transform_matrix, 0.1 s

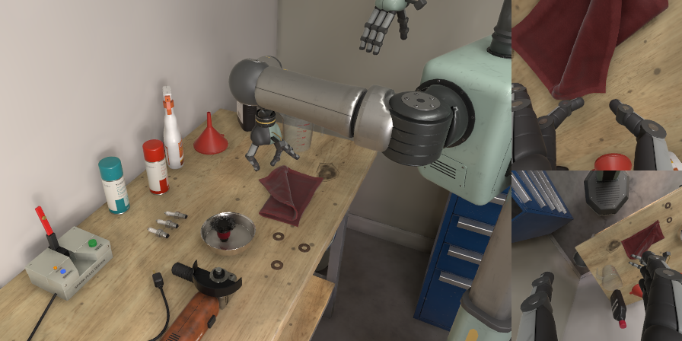R 431 -155 1339, 0 0 -100, 0 100 0, 126, tips 0 -75 145, 23 74 147, 0 74 147, -23 74 147. L 597 136 967, 1 -1 -100, 22 98 -1, 37, tips 0 28 145, 23 -100 131, 0 -27 146, -23 -102 129. Camera -301 899 1780, 63 -51 -58, -63 -78 0
right matrix: -1.000 0.002 -0.003 0.431 0.002 1.000 -0.002 -0.155 0.003 -0.002 -1.000 1.339; gripper: 0.126; thumb: 0.000 -0.075 0.145; index: 0.023 0.074 0.147; middle: 0.000 0.074 0.147; ring: -0.023 0.074 0.147
left matrix: -0.976 0.218 0.008 0.597 0.218 0.976 -0.010 0.136 -0.010 -0.008 -1.000 0.967; gripper: 0.037; thumb: 0.000 0.028 0.145; index: 0.023 -0.100 0.131; middle: 0.000 -0.027 0.146; ring: -0.023 -0.102 0.129

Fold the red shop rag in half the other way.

right matrix: -1.000 0.002 -0.002 0.431 0.002 1.000 -0.002 -0.155 0.002 -0.002 -1.000 1.339
left matrix: -0.974 0.226 0.007 0.588 0.226 0.974 -0.010 0.139 -0.009 -0.008 -1.000 0.953; index: 0.023 -0.104 0.128; middle: 0.000 -0.026 0.146
